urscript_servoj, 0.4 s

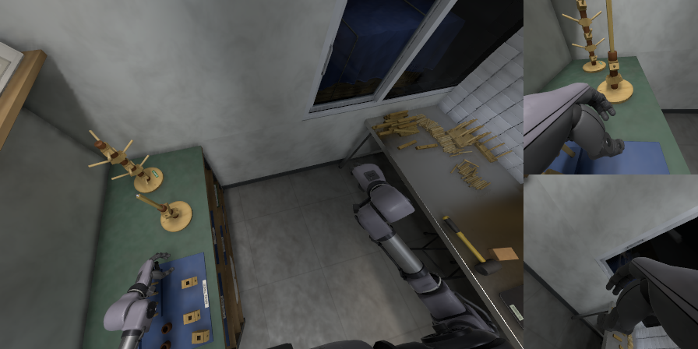R joints -20 40 130 0 -65 20, 418 -435 370, 19 -39 -90, 98 6 18, 43, tips 15 18 124, 23 76 125, 5 76 125, -11 40 66, -27 38 59. L joints -36 32 102 36 -21 34, 297 387 129, 16 -46 -87, -92 -39 4, 43, tips 15 -18 124, 23 -76 125, 5 -76 125, -11 -40 66, -27 -38 59. Torso joints 742. Base. Camera 221 -13 985, 43 -9 -90, -21 -98 0
servoj([-0.3471, 0.7035, 2.2690, 0.0066, -1.1370, 0.3532]) # right
rq_move(140) # right
set_thumb([0.015, 0.018, 0.124]) # right
set_index([0.023, 0.076, 0.125]) # right
set_middle([0.005, 0.076, 0.125]) # right
set_ring([-0.011, 0.040, 0.066]) # right
set_little([-0.027, 0.038, 0.059]) # right
servoj([-0.6265, 0.5534, 1.7830, 0.6263, -0.3655, 0.5941]) # left
rq_move(140) # left
set_thumb([0.015, -0.018, 0.124]) # left
set_index([0.023, -0.076, 0.125]) # left
set_middle([0.005, -0.076, 0.125]) # left
set_ring([-0.011, -0.040, 0.066]) # left
set_little([-0.027, -0.038, 0.059]) # left
set_torso([0.742])
set_base([0.000, 0.000, 0.0000])

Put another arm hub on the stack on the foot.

servoj([-0.3483, 0.7041, 2.2692, 0.0052, -1.1363, 0.3542]) # right
set_ring([-0.011, 0.041, 0.065]) # right
servoj([-0.7092, 0.6575, 1.7289, 1.3195, -0.3255, -0.1775]) # left
set_index([0.023, -0.075, 0.125]) # left
set_middle([0.005, -0.075, 0.125]) # left
set_base([0.000, 0.000, 0.0002])
